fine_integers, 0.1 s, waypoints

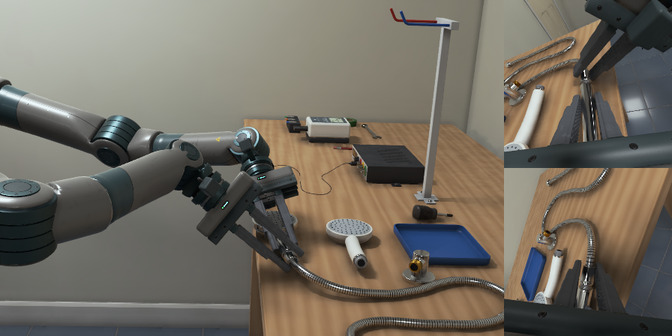R 767 -403 33, 75 -27 -60, -64 -9 -76, 25. L 772 -331 26, 13 -86 -50, -96 1 -27, 25. Camera 495 -1458 529, 18 94 -29, 98 -17 4
76723,-40343,3251,-17410,18011,-11224,2472,77238,-33147,2583,15113,-17956,11535,2482

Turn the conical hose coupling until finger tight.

77228,-40285,3553,-20742,21611,-7490,0,77104,-33130,2454,15098,-17970,11480,10
